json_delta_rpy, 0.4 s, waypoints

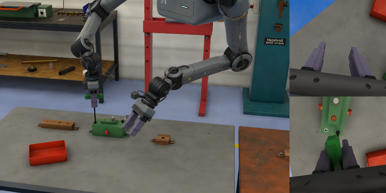R 339 -273 165, 0 0 -100, 44 90 0, 22. L 354 57 179, 62 -12 -78, -18 -98 0, 52. Base. Camera 1127 1268 971, -52 -75 -41, -82 57 0

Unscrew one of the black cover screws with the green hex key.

{"right": {"position": {"x": 0.2, "y": 0.0, "z": -5.6}, "rotation": {"roll": 0.0, "pitch": 0.0, "yaw": -2.4}, "grip": 0.00}, "left": {"position": {"x": 0.1, "y": -0.1, "z": 0.0}, "rotation": {"roll": 0.0, "pitch": -0.1, "yaw": -0.1}}, "base": {"forward": 0.0, "left": 0.1, "turn_left": 0.0}}
